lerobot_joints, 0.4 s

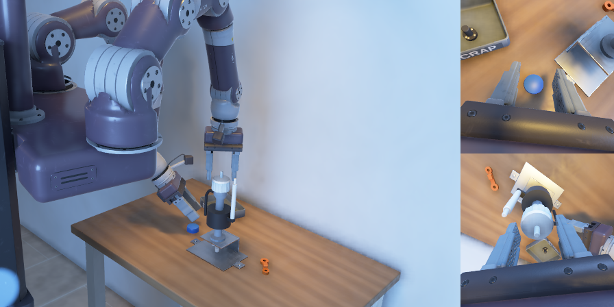R joints -28 50 20 87 0 22 -26, 433 10 239, 1 0 -100, -82 58 0, 53. L joints 11 76 44 66 135 46 -6, 450 149 63, 51 -42 -75, -63 -78 1, 48. Torso joints 912. Base. Camera -337 -982 803, 58 72 -37, 79 -60 6
{"right_j1.pos": -28.1, "right_j2.pos": 50.1, "right_j3.pos": 19.6, "right_j4.pos": 87.5, "right_j5.pos": -0.3, "right_j6.pos": 22.4, "right_j7.pos": -26.2, "right_grip.pos": 56, "left_j1.pos": 11.0, "left_j2.pos": 76.1, "left_j3.pos": 44.1, "left_j4.pos": 66.2, "left_j5.pos": 134.5, "left_j6.pos": 46.1, "left_j7.pos": -6.5, "left_grip.pos": 51, "t1.pos": 911.7, "forward.pos": 0.0, "left.pos": 0.0, "turn_left.pos": 0.0}

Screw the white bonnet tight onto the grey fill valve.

{"right_j1.pos": -28.4, "right_j2.pos": 50.6, "right_j3.pos": 20.0, "right_j4.pos": 86.7, "right_j5.pos": -1.3, "right_j6.pos": 22.4, "right_j7.pos": -62.9, "right_grip.pos": 56, "left_j1.pos": 11.0, "left_j2.pos": 76.1, "left_j3.pos": 44.1, "left_j4.pos": 66.2, "left_j5.pos": 134.5, "left_j6.pos": 46.1, "left_j7.pos": -6.5, "left_grip.pos": 51, "t1.pos": 911.7, "forward.pos": -0.1, "left.pos": 0.2, "turn_left.pos": 0.0}
